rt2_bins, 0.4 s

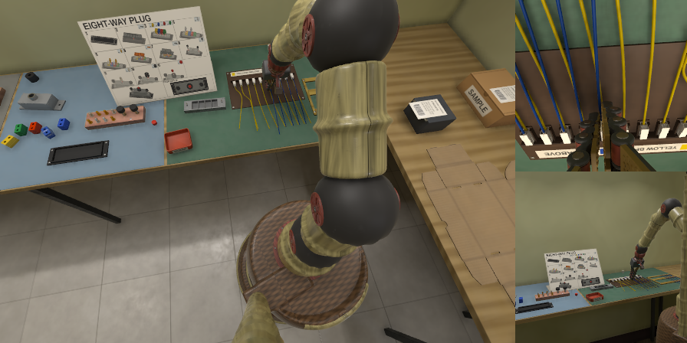R 641 -228 40, 44 -15 -89, 33 94 0, 1. Base. Camera 30 160 736, 37 -20 -91, -47 -88 0

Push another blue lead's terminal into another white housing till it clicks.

0 129 128 125 128 128 128 255 128 128 128
